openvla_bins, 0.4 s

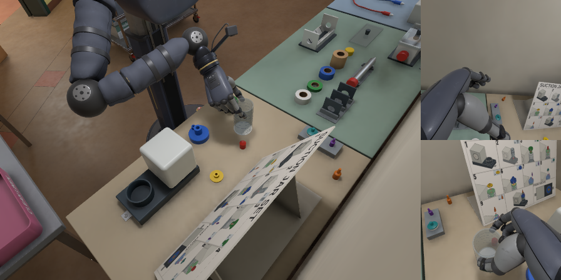R 92 -95 771, 62 47 63, 1 80 -60, 34, tips 14 12 124, 15 79 125, 7 44 69, -10 40 61, -21 40 55. L 324 -380 642, -42 90 10, -82 -43 37, 96, tips 15 12 123, 21 -106 124, 4 -106 125, -13 -107 122, -28 -104 102. Camera 683, -9 -60 -79

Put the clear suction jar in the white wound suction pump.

88 124 70 130 124 145 52 128 128 128 128 128 128 128 128 126 128 129 126 128 129 126 128 128 128 128 128 128 255 128 128 128 128 128 128 128 128 128 128 128 128 128 128 128
